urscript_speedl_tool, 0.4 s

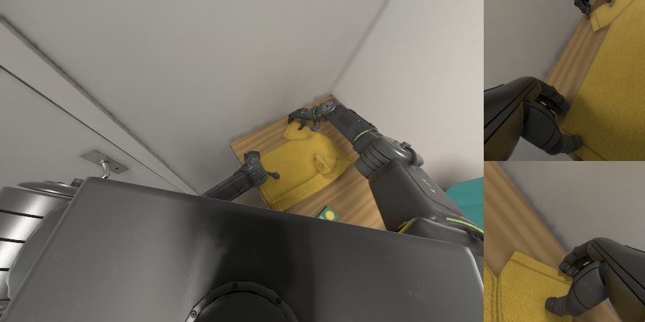R 258 648 478, -2 100 2, -72 -3 70, 41, tips 12 13 105, 18 66 106, 3 66 105, -11 67 102, -23 69 92. L 55 648 271, 0 100 3, -3 3 -100, 37, tips 13 -14 104, 18 -64 105, 3 -64 106, -10 -65 102, -23 -67 92. Base. Camera 1477, 0 91 41, 100 0 0

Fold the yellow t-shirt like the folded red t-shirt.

speedl(in_tool([0.003, 0.003, 0.011, 0.00, 0.00, -0.02]), a=5) # right
rq_move(120) # right
set_thumb([0.000, 0.000, 0.000]) # right
set_index([0.000, 0.000, 0.000]) # right
set_middle([0.000, 0.004, 0.000]) # right
set_ring([0.000, 0.000, 0.000]) # right
set_little([0.000, 0.000, 0.000]) # right
speedl(in_tool([-0.001, 0.001, 0.011, 0.00, -0.01, -0.14]), a=5) # left
rq_move(137) # left
set_thumb([0.000, 0.000, 0.000]) # left
set_index([0.000, 0.000, 0.000]) # left
set_middle([0.000, 0.000, 0.000]) # left
set_ring([0.000, 0.000, 0.000]) # left
set_little([0.000, 0.000, 0.000]) # left
set_base([0.000, 0.000, 0.000])
